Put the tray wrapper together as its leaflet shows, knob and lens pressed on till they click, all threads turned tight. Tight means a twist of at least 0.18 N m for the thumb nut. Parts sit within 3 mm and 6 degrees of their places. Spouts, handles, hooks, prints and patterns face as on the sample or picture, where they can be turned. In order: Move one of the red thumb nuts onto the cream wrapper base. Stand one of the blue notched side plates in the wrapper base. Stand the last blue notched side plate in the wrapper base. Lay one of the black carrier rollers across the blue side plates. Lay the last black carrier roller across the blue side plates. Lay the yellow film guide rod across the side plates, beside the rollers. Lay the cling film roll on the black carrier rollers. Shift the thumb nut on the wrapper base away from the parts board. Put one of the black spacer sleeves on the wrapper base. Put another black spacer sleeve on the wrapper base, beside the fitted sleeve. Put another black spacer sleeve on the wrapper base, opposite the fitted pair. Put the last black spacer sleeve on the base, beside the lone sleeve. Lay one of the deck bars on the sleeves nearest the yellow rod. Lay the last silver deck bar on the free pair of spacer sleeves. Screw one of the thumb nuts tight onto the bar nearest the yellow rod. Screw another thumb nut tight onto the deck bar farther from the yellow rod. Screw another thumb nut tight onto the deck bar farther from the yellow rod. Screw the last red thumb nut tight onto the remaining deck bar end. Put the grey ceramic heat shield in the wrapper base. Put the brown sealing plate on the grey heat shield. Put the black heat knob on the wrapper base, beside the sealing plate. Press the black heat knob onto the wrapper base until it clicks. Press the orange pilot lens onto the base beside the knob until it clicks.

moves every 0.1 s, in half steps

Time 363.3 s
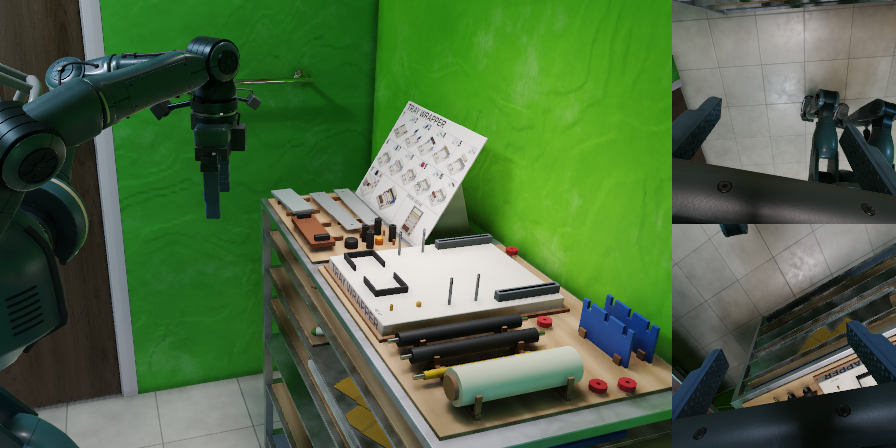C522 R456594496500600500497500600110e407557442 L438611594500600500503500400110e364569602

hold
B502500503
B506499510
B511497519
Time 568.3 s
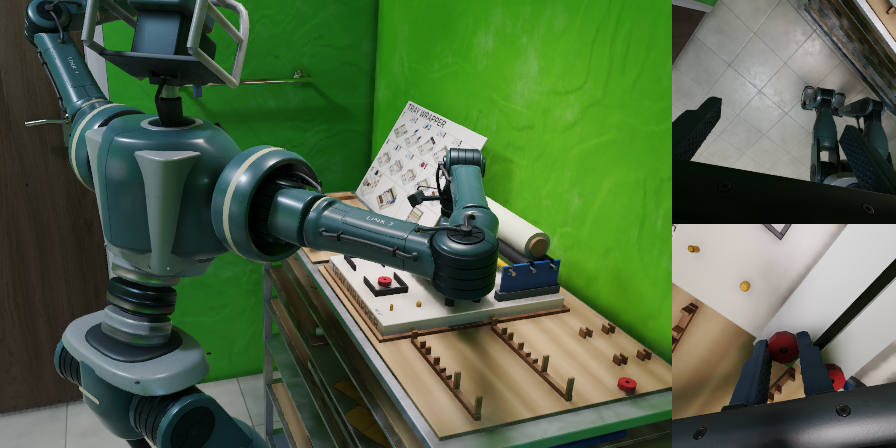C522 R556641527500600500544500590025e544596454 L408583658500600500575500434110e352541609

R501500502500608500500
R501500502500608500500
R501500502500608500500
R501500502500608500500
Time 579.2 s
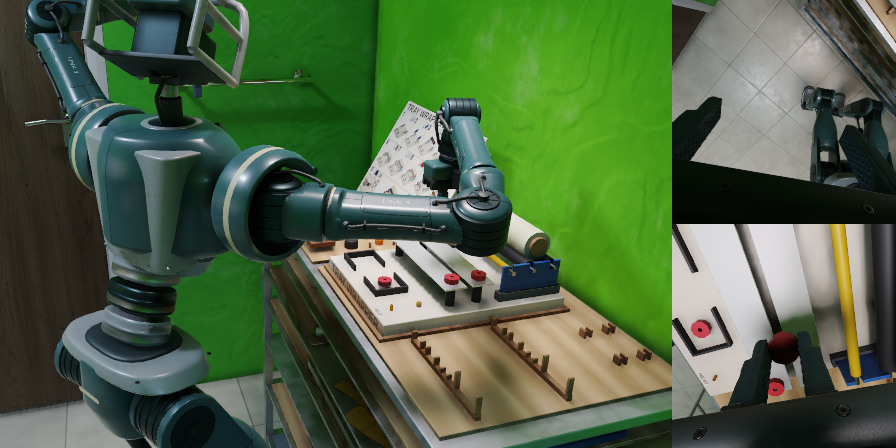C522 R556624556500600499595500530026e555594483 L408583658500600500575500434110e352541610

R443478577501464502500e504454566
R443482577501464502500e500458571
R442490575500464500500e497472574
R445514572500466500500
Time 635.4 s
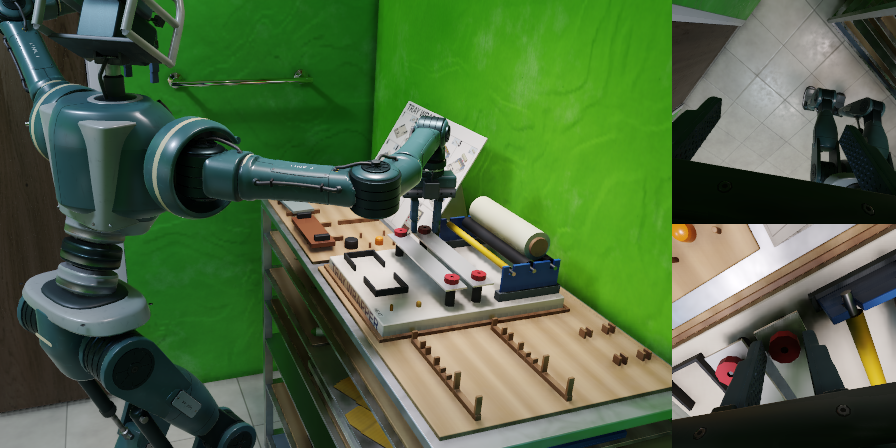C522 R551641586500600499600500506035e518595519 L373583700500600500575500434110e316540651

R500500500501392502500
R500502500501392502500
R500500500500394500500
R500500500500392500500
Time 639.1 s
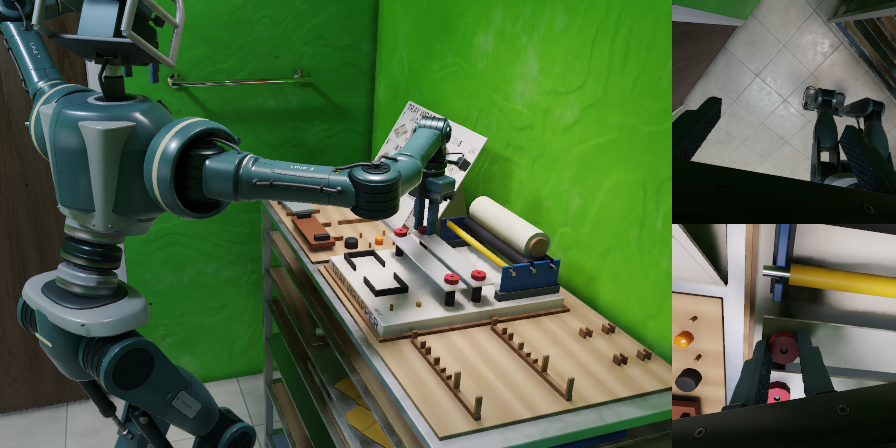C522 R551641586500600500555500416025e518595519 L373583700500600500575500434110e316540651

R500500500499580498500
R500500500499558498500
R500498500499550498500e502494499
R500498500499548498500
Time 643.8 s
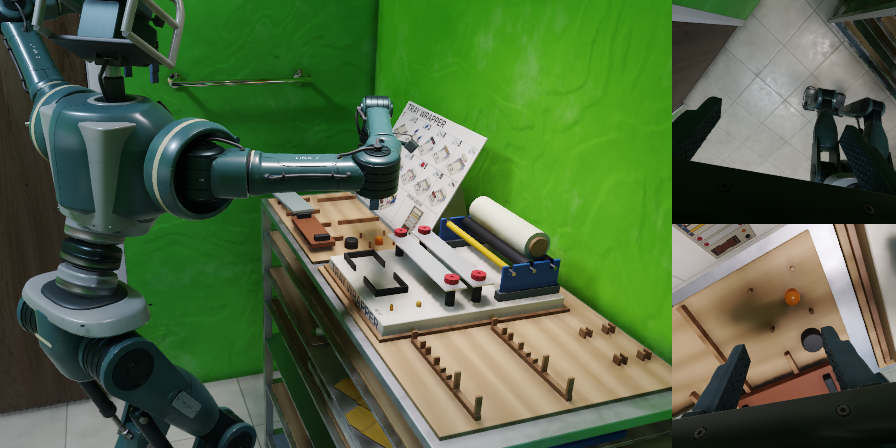C522 R523637618500600500512500401067e519594544 L373583700500600500575500434110e316540651

R467504538500462500500
R467504538500462500500
R466504540500462500500
R466504540500462500500
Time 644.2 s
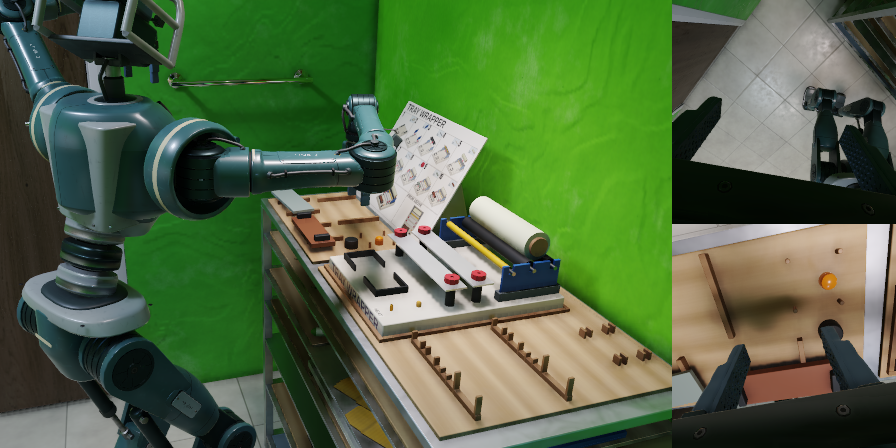C522 R515638626500600499540499408067e518594552 L373583700500600500575500434110e316540651

R465504538500464500500
R467504538500464500500
R467504538500462500500
R467504538500462500500
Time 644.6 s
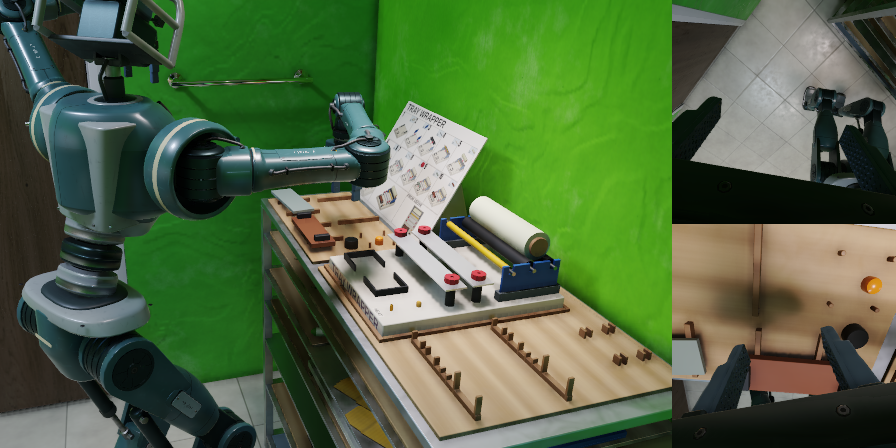C522 R508639635500600499564499423067e516595561 L373583700500600500575500434110e316540651

R467504538500464500500
R465504538501464502500
R465504538501462502500
R467504538500462500500
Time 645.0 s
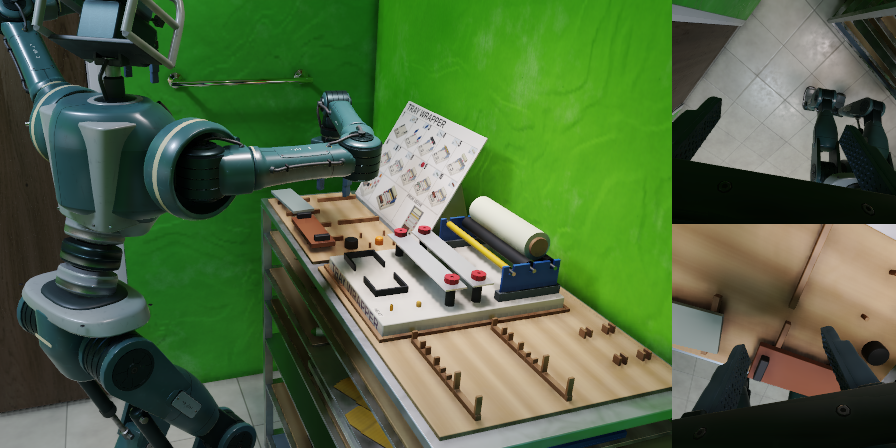C522 R501640642500600499581500441067e512595570 L373583700500600500575500434110e316540651

R467504538502462499500
R465502538502464499500
R465504538500464500500
R468504539500462500500
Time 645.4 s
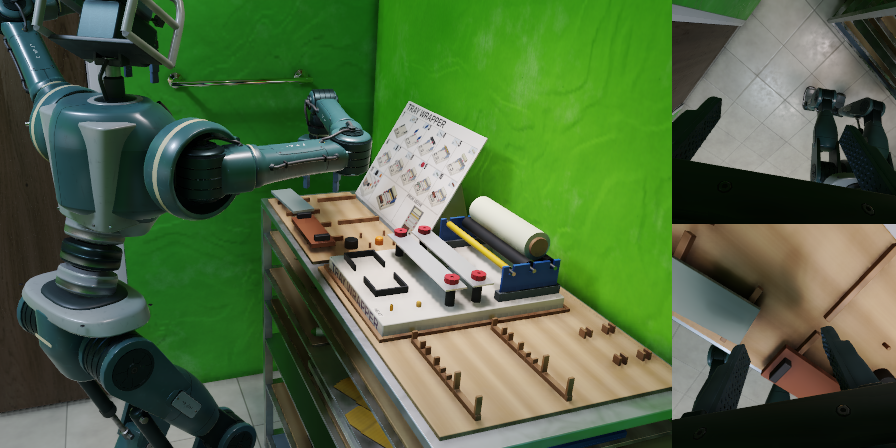C522 R494641650500600500594500466067e507595579 L373583700500600500575500434110e316540651

R468504539500462500500
R467504538500464500500
R465504538500462500500
R467504538502462499500
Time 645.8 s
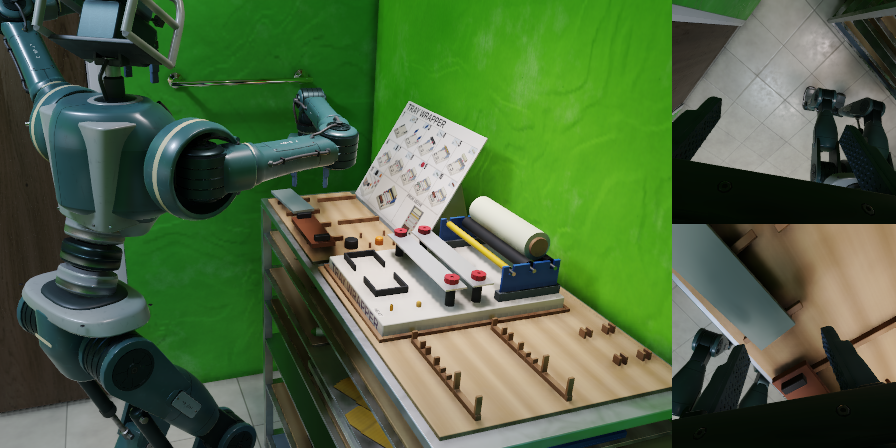C522 R487642659500600499600500494067e501594587 L373583700500600500575500434110e316540651

R467504538502464499500
R467504538501464502500
R467504538501464502500
R470504534500466500500
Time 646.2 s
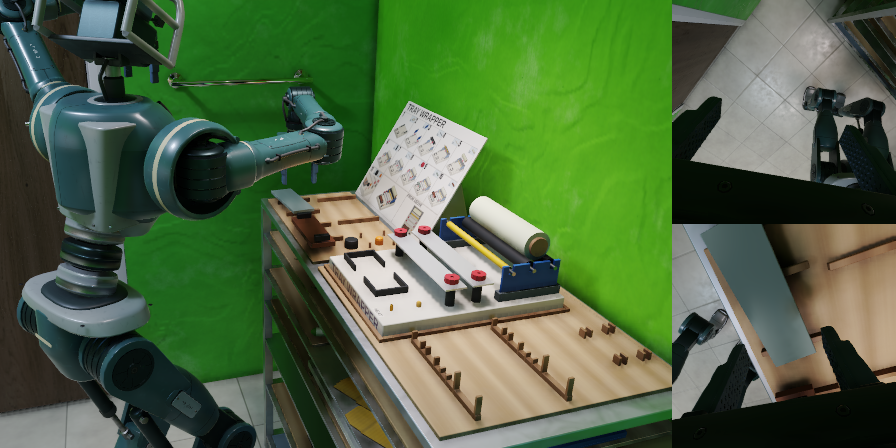C522 R478643668500600500597500526067e493594595 L373583700500600500575500434110e316540651

R475502527500472500500
R481502520500480500500
R490502511500490500500
R496500506500496500500
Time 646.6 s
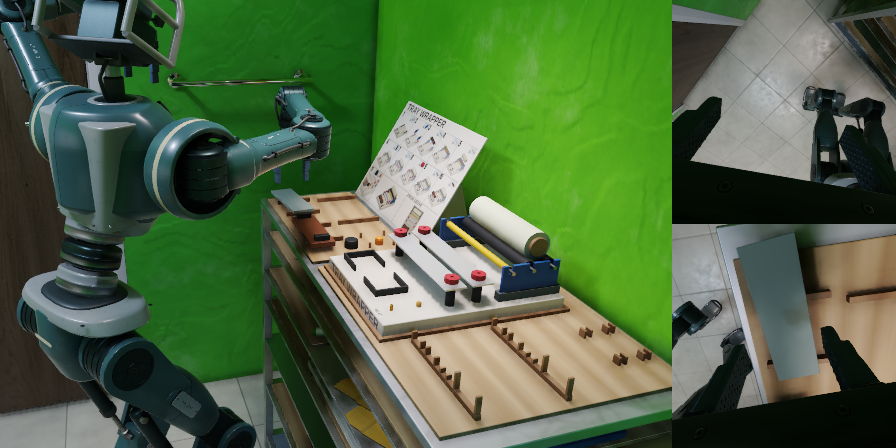C522 R474643673500600499591500541067e487594599 L373583700500600500575500434110e316540651

hold
hold
hold
R502516499
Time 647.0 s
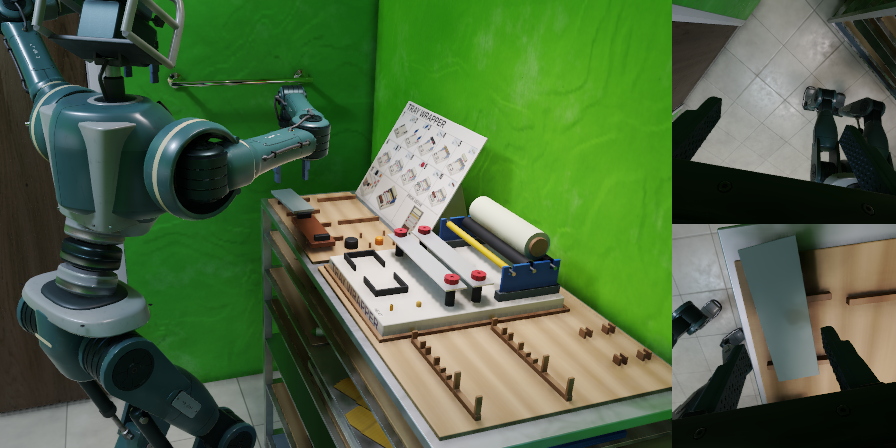C522 R474643673500600499591500541067e487594600 L373583700500600500575500434110e316540651

R502534499502500499500
R503554501
R501562502
R500554500
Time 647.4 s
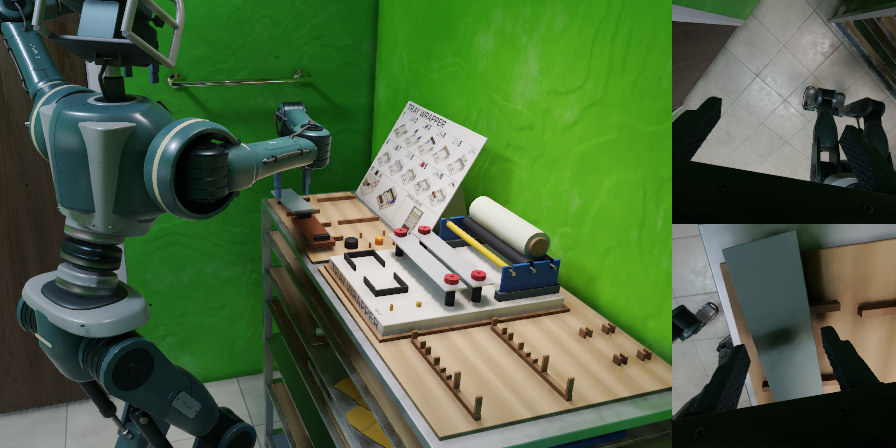C522 R475655673501600500591500541067e488599599 L373583700500600500575500434110e316540651

R500534500
R500516500
hold
hold
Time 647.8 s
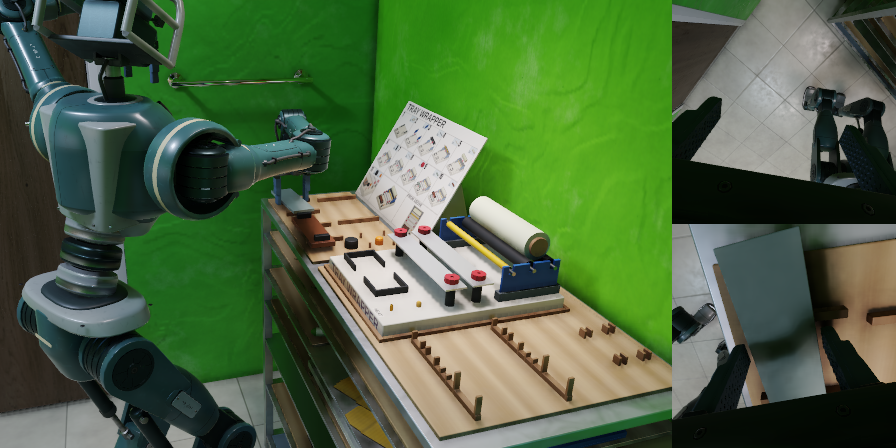C522 R475658673501600500591499541067e487601599 L373583700500600500575500434110e316540651

R500498500500500500479
hold
hold
hold
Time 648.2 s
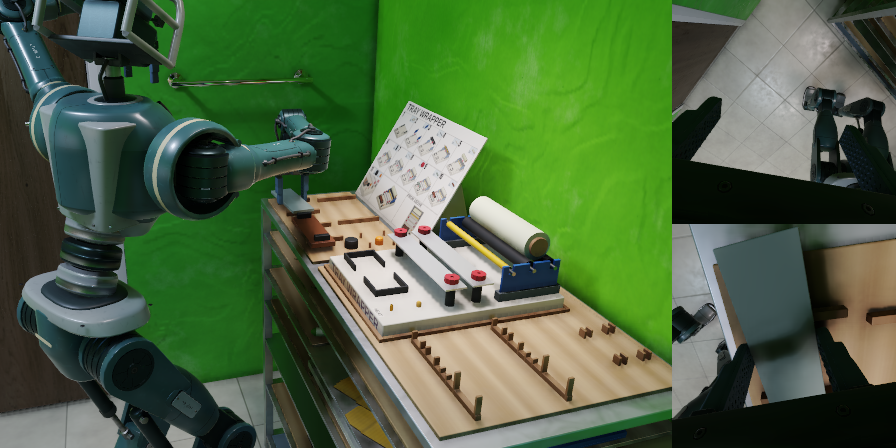C522 R475658673501600500591499541057e487601599 L373583700500600500575500434110e316540651

hold
hold
R501486497
R505470491
R515454466
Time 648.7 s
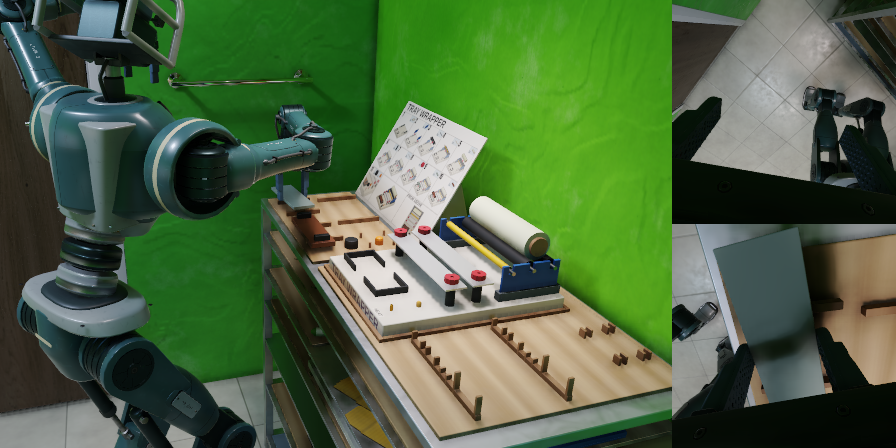C522 R475654671501600500591499541057e489600598 L373583700500600500575500434110e316540651

R526448442500502500500
R535460420
R539476404498504501500
R543488398
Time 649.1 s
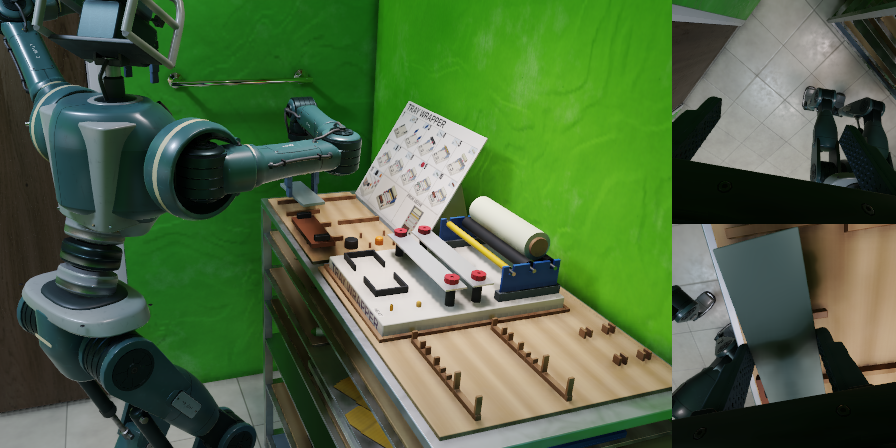C522 R483646653501600500592499539057e503597584 L373583700500600500575500434110e316540651

R543494398498502501500
R543498398498502501500
R543498398500504500500
R543498398
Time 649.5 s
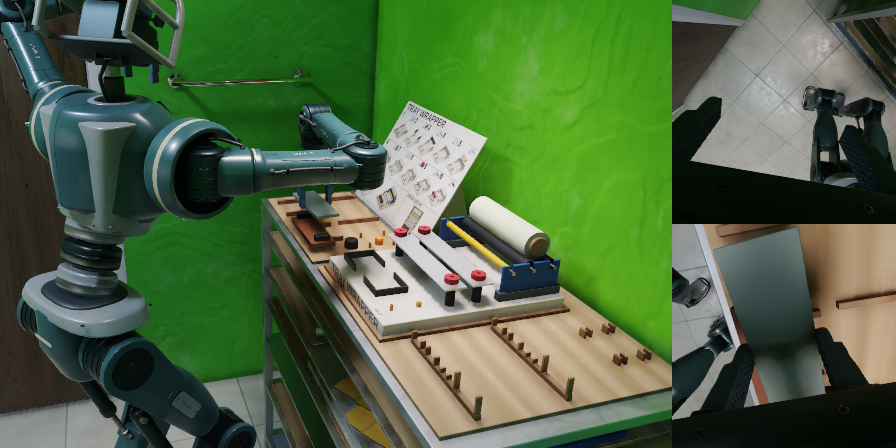C522 R492646632501600501593499538057e515597563 L373583700500600500575500434110e316540651

R542498396498502501500
R542498396498502501500
R543498398498502501500
R542498401498504501500
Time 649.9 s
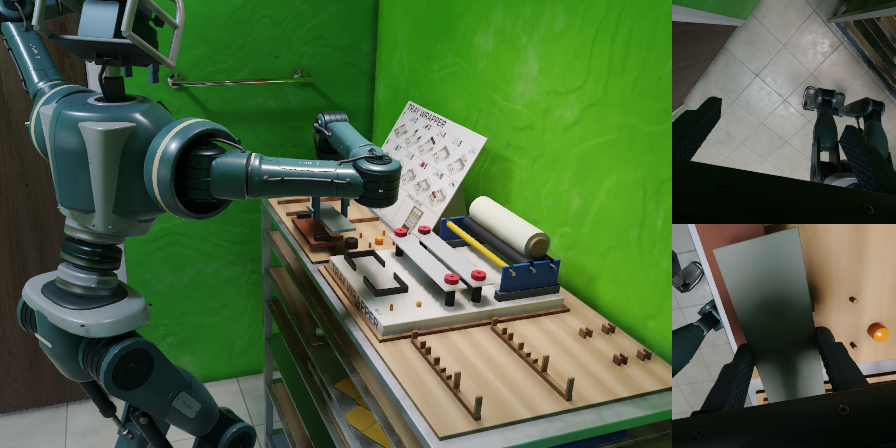C522 R500645612500600500593499537057e519597540 L373583700500600500575500434110e316540651

R542498401
R543498398500502500500
R541498399500502500500
R541498399498504501500
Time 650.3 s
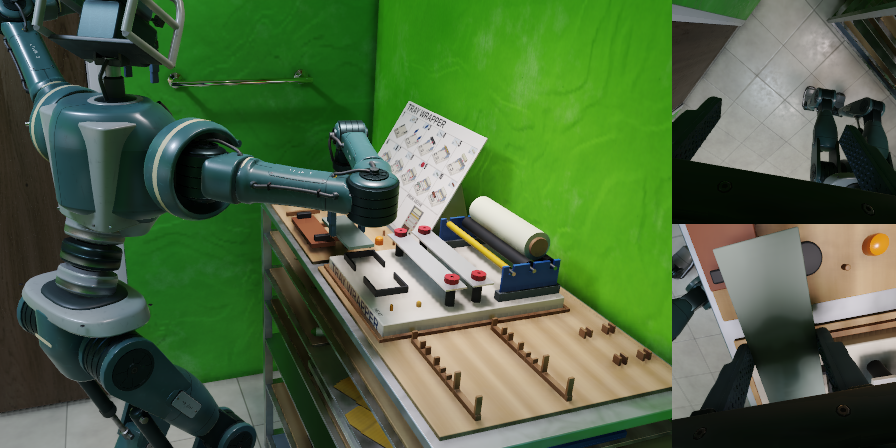C522 R510645587500600501594500534057e517597515 L373583700500600500575500434110e316540651

R542496401
R544498400500502500500
R540502402500502500500
R536506412
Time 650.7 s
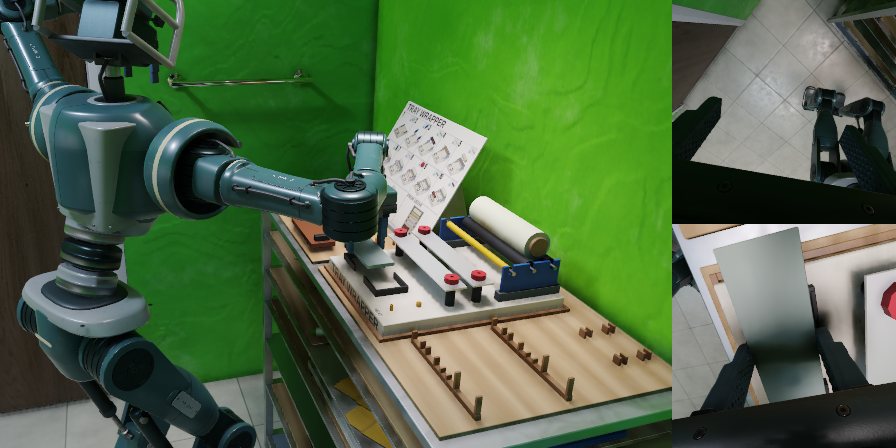C522 R518645568500600501595500533057e507595494 L373583700500600500575500434110e316540651

R531508428498502501500
R520512453
R511514475
R505510491
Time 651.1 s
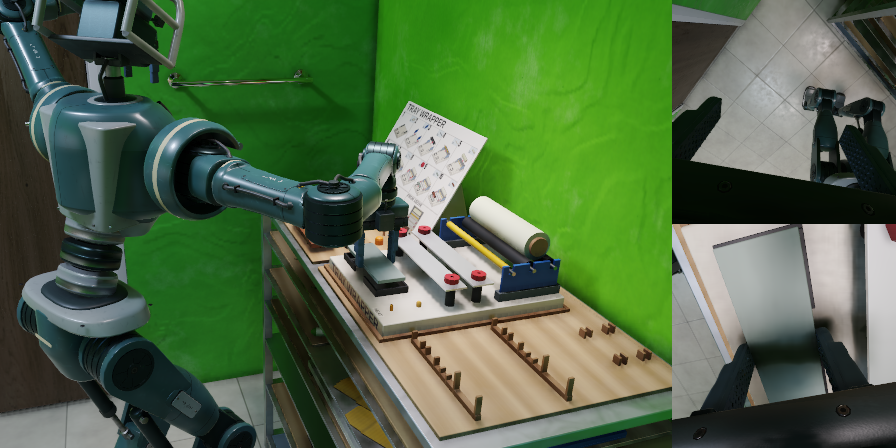C522 R523648556499600500595501532057e500593485 L373583700500600500575500434110e316540651

hold
R500500500
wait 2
R498502501
R498508501
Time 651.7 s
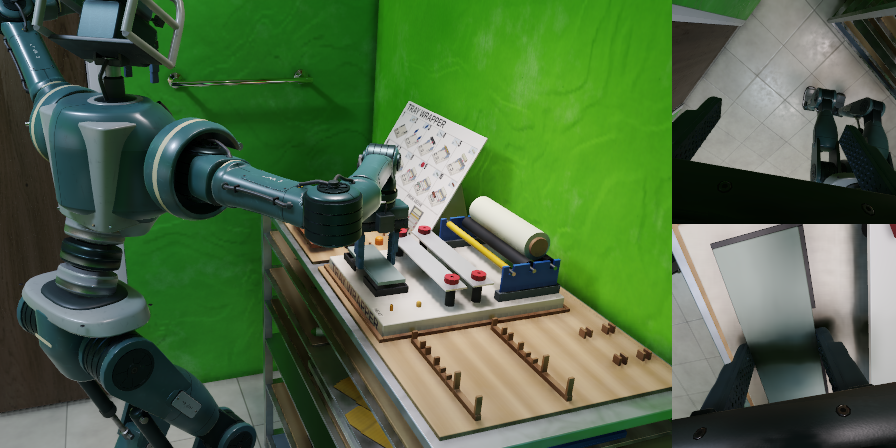C522 R523648556500600500595500532057e500593485 L373583700500600500575500434110e316540651

R500510500501502497500
R500510500
R500510500500500500500
R500510500
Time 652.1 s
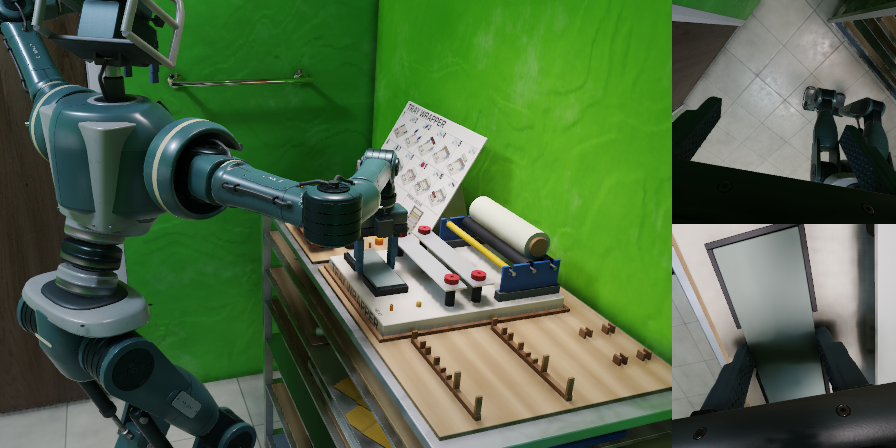C522 R523651557500600500595500531057e500593485 L373583700500600500575500434110e316540651

R500510500
R500510500
R500510500
R500508500
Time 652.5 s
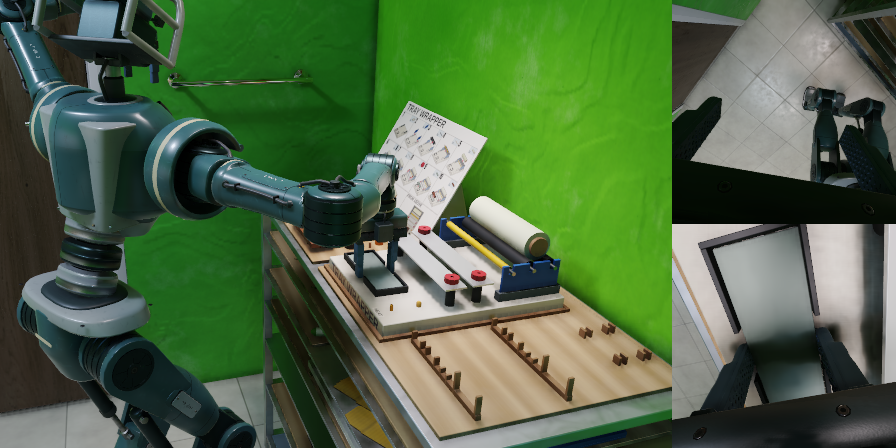C522 R523653556500600500595500531057e500593485 L373583700500600500575500434110e316540651

R500504500
hold
hold
R500502500500500500510
hold
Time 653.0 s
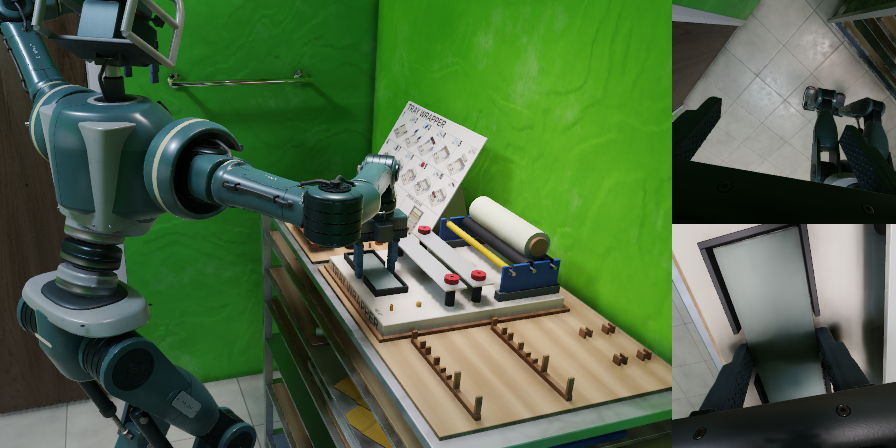C522 R522653556500600500595500531063e500593485 L373583700500600500575500434110e316540651

hold
hold
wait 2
R500490500
R499474503
